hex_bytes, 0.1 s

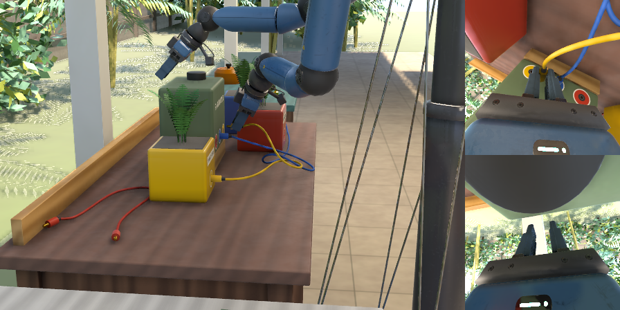R -218 280 2009, -67 74 8, -12 0 -99, 30. L 12 427 1944, -39 84 37, -11 36 -93, 16. Base. Camera 1361, 0 26 97, 100 1 0

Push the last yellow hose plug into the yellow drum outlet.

82C7FC7F6813801817AED8247B7878800802812FFB800800800
